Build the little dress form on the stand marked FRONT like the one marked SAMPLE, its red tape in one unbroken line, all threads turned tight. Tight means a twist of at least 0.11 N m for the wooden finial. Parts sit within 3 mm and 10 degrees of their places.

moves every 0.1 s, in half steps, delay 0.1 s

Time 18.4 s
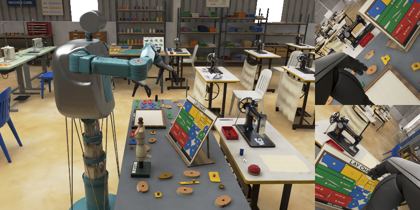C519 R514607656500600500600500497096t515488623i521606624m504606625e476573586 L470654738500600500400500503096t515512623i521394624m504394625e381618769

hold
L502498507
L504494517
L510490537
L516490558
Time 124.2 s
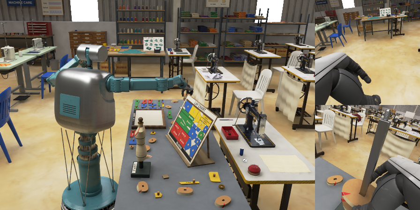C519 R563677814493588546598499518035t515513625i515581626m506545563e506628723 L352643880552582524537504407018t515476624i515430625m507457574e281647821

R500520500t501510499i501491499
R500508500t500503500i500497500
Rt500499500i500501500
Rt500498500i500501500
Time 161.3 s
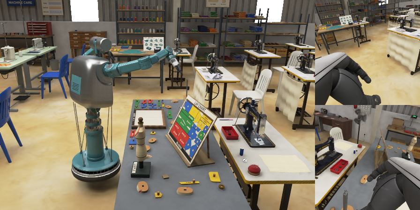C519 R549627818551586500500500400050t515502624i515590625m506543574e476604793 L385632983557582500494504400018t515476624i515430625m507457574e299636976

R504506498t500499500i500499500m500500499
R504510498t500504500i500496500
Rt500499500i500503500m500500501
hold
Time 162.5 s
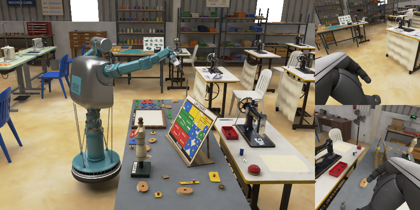C519 R552627810551586499499499400046t515505625i515588625m506543574e477603788 L388632977557582499493504400018t515476624i515430625m507457574e302636972

B487470493
B485465492
B484461491
B482457490
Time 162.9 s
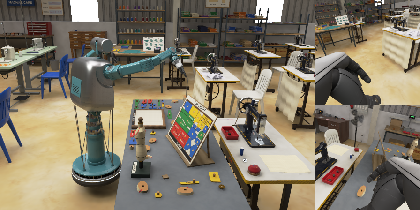C519 R556627791551586498497499400046t515505625i515588625m506543574e480603772 L396632962557582498491504401018t515476624i515430625m507457574e309636959

B481453489
B479450488
B477447488
B476444487
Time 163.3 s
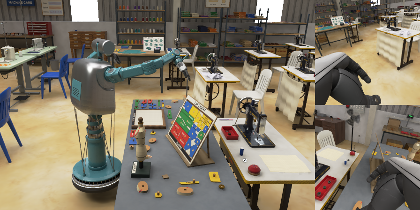C519 R561627762551586496493499400046t515505625i515588625m506543574e485603747 L407632939557582496487504401018t515476624i515430625m507457574e319636940

B475441486
B474439486
B474437486
B473435485
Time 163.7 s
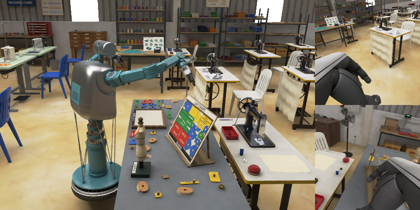C519 R566627726551586494489499401046t515505625i515588625m506543574e489603715 L419632909556582494483504402018t515476624i515430625m507457574e332636914

B472434484
B471433484
B471432484
B471431484
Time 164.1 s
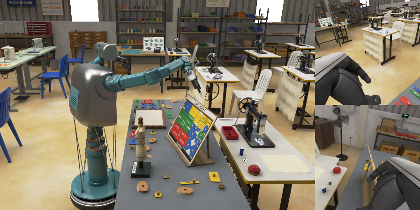C519 R569627686550586492484500401046t515505625i515588625m506543574e492603679 L432632876556582491478504402018t515476624i515430625m507457574e344636886

B471432484
B471433485
R499498502498498499500 B472433485
B472434485
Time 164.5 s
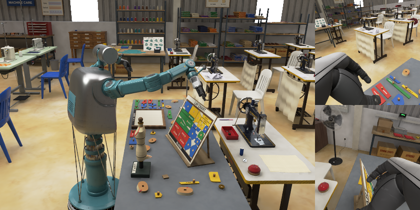C519 R571627645550586489480499402046t515505625i515588625m506543574e493603641 L443632841555582488474504404018t515476624i515430625m507457574e356636855

R501502498500500500500 B473436485
R500500500 B473437485
B474439486
B476442486
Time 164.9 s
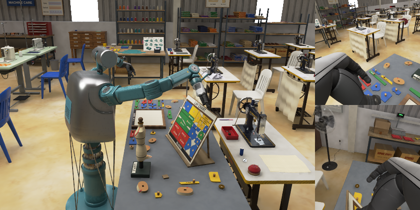C519 R571627606550586487476499403046t515505625i515588625m506543574e493604605 L452632807555582486469504405018t515476624i515430625m507457574e366636825

B477445487
B478448488
B479451489
B481455489
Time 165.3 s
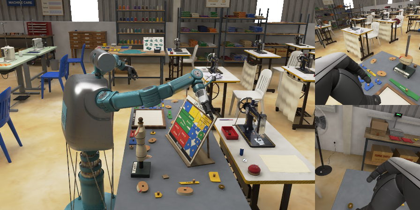C519 R570627577549586485473499404046t515505625i515588625m506543574e491604575 L457632782554582484466504406018t515476624i515430625m507457574e373636799

B483458490
B484462491
B486466493
B488471494
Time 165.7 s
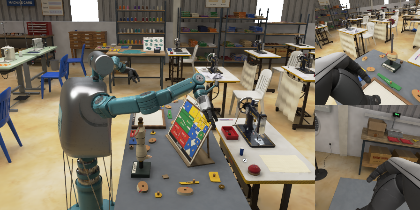C519 R567627549549586484469499405046t515505625i515588625m506543574e489604551 L462631757554582482463504407018t515476624i515430625m507457574e378636780

B490476494
B492480495
B494485496
B496490498
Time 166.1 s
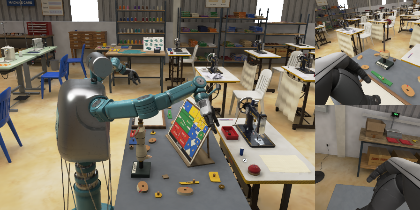C519 R566627535549586483468499405046t515505625i515588625m506543574e488604538 L464631745554582481461504408018t515476624i515430625m507457574e380636768

B497495499
hold
hold
R500500500
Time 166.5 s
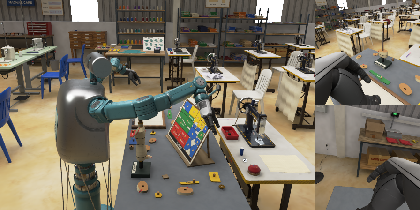C519 R565627532549586483467499405046t515505625i515588625m506543574e487604534 L464631743553582481461504408018t515476624i515430625m507457574e381636765

hold
hold
hold
hold
R500512503
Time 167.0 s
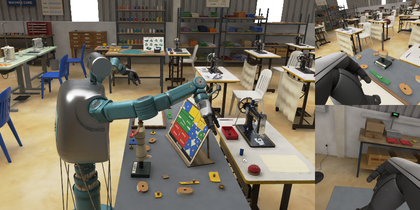C519 R565627532549586483467499405046t515505625i515588625m506543574e487604534 L464631743553582481461504408018t515476624i515430625m507457574e381636765

R498526506
R494550510
R493570515
R489590517
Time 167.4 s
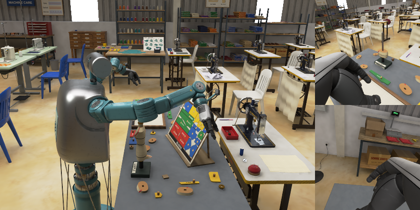C519 R564635534549586482467499405046t515505625i515588625m506543574e487606533 L464631743553582481461504408018t515476624i515430625m507457574e381636765

R484600518500498500500e499534486
R479604519e496532483
R474602518500498497500e495528485
R468602513500496497500
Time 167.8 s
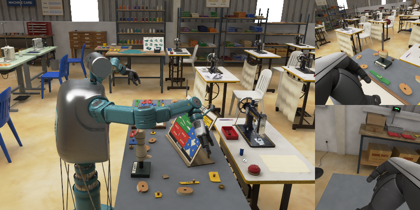C519 R562653537549585482468499405046t515505625i515588625m506543574e487613530 L464631743553582481461504408018t515476624i515430625m507457574e381636765

R464600511500494497500
R457594508500492497500
R454586505500492497500
R452576501501490498500
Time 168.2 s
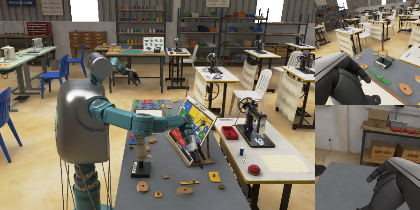C519 R553676540552584484473499404046t515505625i515588625m506543574e484620526 L464631743553582481461504408018t515476624i515430625m507457574e381636765

R453566497501488498500e468542470
R453556494500486497500e460548466
R451548490498486499500e455540464
R454538492498484499500e456526468
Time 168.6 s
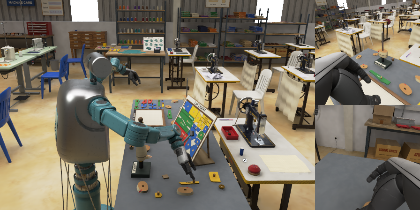C519 R543690540555583489482499402046t515505625i515588625m506543574e478628520 L464631743553582481461504408018t515476624i515430625m507457574e381636765

R457530492500486500500e456518471
R464524490501488498500e463514479
R471518491500492500500e473508485
R477514493500494500500e481500489
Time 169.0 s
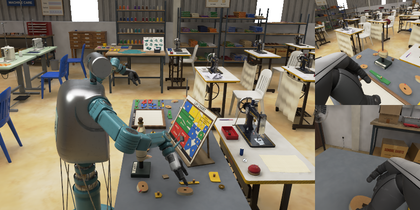C519 R534696538557582494491499400046t515505625i515588625m506543574e469633514 L464631743553582481461504408018t515476624i515430625m507457574e381636765

R480512496500496500500e482504490
R481512494500498500500e481508489
R482514493500498500500e481514492
R488512495e485510493
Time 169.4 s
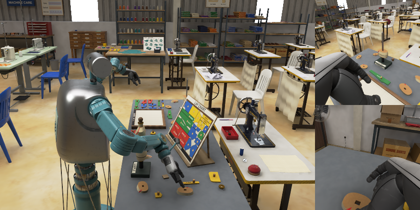C519 R530698537557582496494499400046t515505625i515588625m506543574e465634512 L464632743553582481461504408018t515476624i515430625m507457574e381636765

R493512496e493512499
R496506499
hold
hold
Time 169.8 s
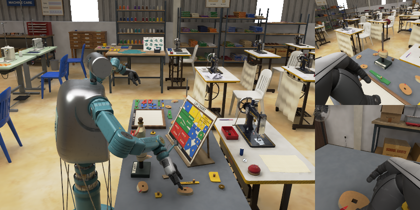C519 R529700536557582496494499400046t515505625i515588625m506543574e463636511 L464631743553582481461504408018t515476624i515430625m507457574e381636765

hold
R508506499
R514512499
R520520498500502500500
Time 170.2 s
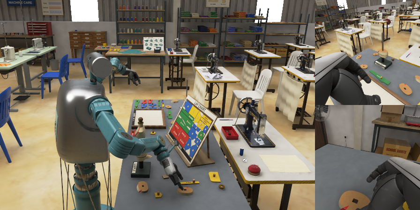C519 R530701536557582496494499400046t515505625i515588625m506543574e463637511 L464632743553582481461504408018t515476624i515430625m507457574e381636765

R521526500
R517532499
R508534499
R503530500
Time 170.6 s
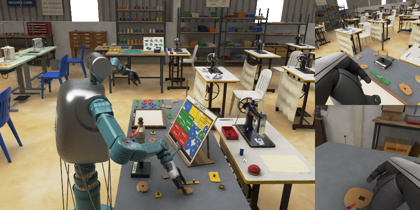C519 R534706536557582495493499400046t515505625i515588625m506543574e463645513 L464632743553582481461504408018t515476624i515430625m507457574e381636765

R500522500
R500512500
hold
hold
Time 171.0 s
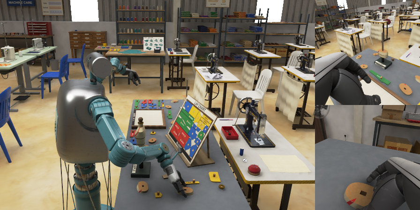C519 R534710536557582496493499400046t516505625i515588625m506543574e463648514 L464631743553582481461504408018t515476624i515430625m507457574e381636765

Rt500503500i500495500
hold
Ri500495500
Rt499503500i500495500
Rt499503500i500495500
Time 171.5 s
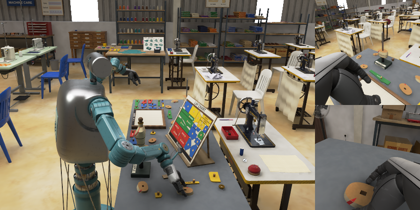C519 R534710536557582496494499400042t516507625i515584625m506543574e463648514 L464632743553582481461504408018t515476624i515430625m507457574e381636765

Rt499503500i500495500
Rt499503500i500495500
Rt499503500i500495500
Rt500504500i500495500
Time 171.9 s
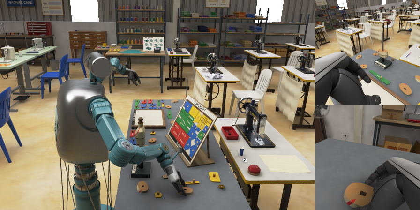C519 R534710536557582496493499400036t516509625i515577625m506543574e463648514 L464632743553582481461504408018t515476624i515430625m507457574e381636765

Ri500495500
Rt499504500i499495500
Rt499501500i500499500
Rt499506499i500495499m500500499
Rt499511499i501491498m500500497
Rt500513499i501489498
R500500500m500500497
Rt500514499i501487498m500500497
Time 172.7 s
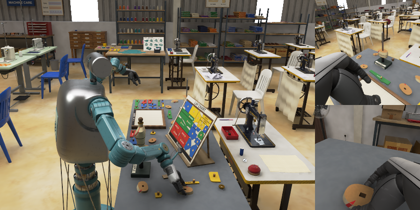C519 R534710536557582496493499400031t516512624i515572625m506544571e463648514 L464632743553582481461504408018t515476624i515430625m507457574e381636765

Rm500500497
Rm500500497
hold
Rm500500497
R500496500
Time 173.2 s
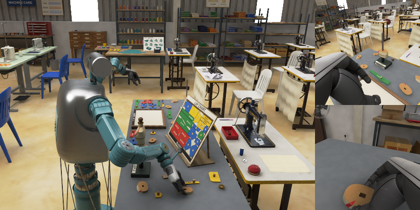C519 R534710536557582495493499400030t516512625i515572626m506544567e463648514 L464632743553582481461504408018t515476624i515430625m507457574e381636765

R502486501m500500497
R506466505
R512442513
R517422523500498500500i502487497m500501499
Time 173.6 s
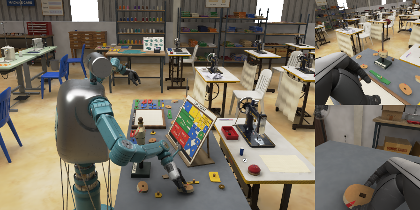C519 R535705537557582495493499400030t515512625i514572626m506544564e463647514 L464631743553582481461504408018t515476624i515430625m507457574e381636765

R522408529500494500500
R526400535500490500500
R526400538499486502500
R526402543500482503500e525494514
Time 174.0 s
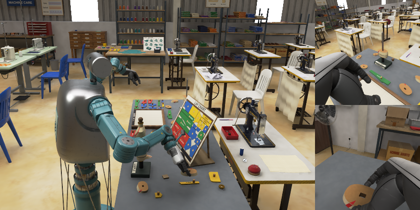C519 R539685544557582498499499400031t515512625i515571626m506545563e466644515 L464631743553582481461504408018t515476624i515430625m507457574e381636765

R526402546502480501500
R525404548500478500500
R524408549500476500500
R524410549500476500500e539492528
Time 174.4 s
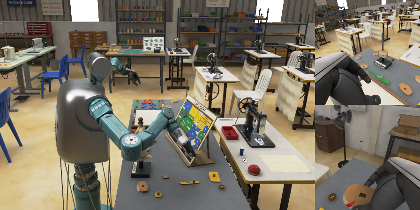C519 R544665554556583507514499401031t515512625i515571626m506545563e472644518 L464632743553582481461504408018t515476624i515430625m507457574e381636765

R523414551500476500500e539468522
R519416555500474500500e537456521
R518416560500472500500e537454524
R518416562501472498500e538456530
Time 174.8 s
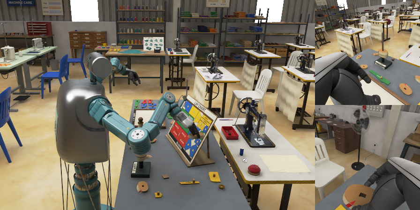C519 R549646565553583517532499405031t515512625i515571626m506545563e481639524 L464631743553582481461504408018t515476624i515430625m507457574e381636765

R518416565501470498500e537458534
R514418570500470500500e537458540
R510420574500470500500e538460545
R508424580501470498500e535462548
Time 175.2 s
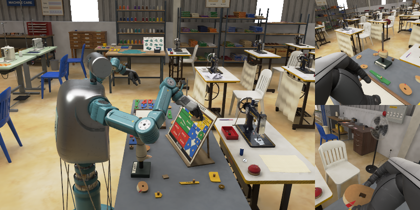C519 R552629580548583527551499414031t515512625i515571626m506545563e489630532 L464631743553582481461504408018t515476624i515430625m507457574e381636765

R505430583501470498500e531456550
R501436588501472498500e524444546
R498440592500474500500e518436544
R491448597500476500500e512430544
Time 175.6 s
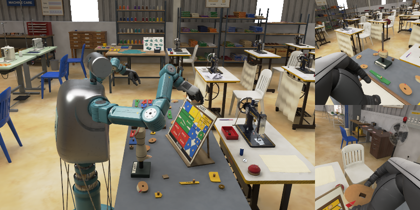C519 R553615599541583537568499427031t515512625i515571626m506545563e496620542 L464631743553582481461504408018t515476624i515430625m507457574e381636765

R485456601500478500500e510434547
R481464602503482500500e503436549
R477472604503484500500e503442558
R475484597501488498500e503456558
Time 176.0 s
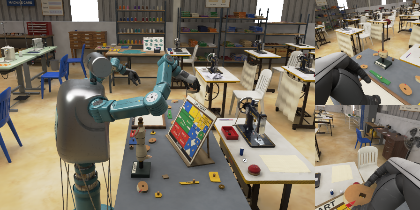C519 R549606620535583543578499438031t515512625i515571626m506545563e498605553 L464632743553582481461504408018t515476624i515430625m507457574e381636765

R474492586e502464557
R477498564500498500500e501476545
R485500542500498500500
R492500522
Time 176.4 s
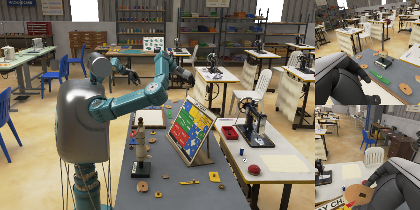C519 R544604637534583544581499441031t515512625i515571626m506545563e498597565 L464631743553582481461504408018t515476624i515430625m507457574e381636765

R498500509
hold
R500500500
hold
B500502500
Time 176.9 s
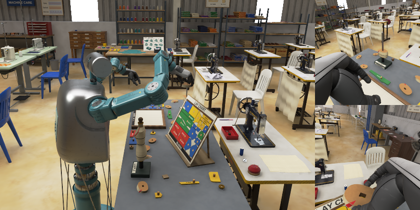C519 R544604639533583545581499442031t515512625i515571626m506545563e499597567 L464632743553582481461504408018t515476624i515430625m507457574e381636765

B501506498
B503512496
B505519494
B507526492
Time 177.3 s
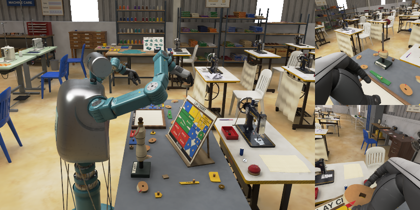C519 R543604640534583545581499441031t515512625i515571626m506545563e498597569 L464631745553582481461504408018t515476624i515430625m507457574e381636767

B508532490
B509538488
B510543487
B512548485
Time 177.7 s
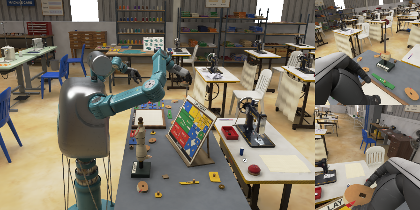C519 R542604649535583544579499439031t515512625i515571626m506545563e494597580 L466631757553582479458504409018t515476624i515430625m507457574e383636781

B513552483
B514556482
B515560481
B516564480
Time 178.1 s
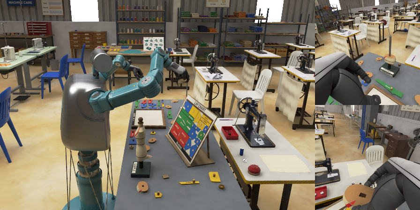C519 R540604665537583542576499435031t515512625i515571626m506545563e489597597 L469631776552582477454504412018t515476624i515430625m507457574e388636804

B517566480
B517568479
B518569478
B518570478
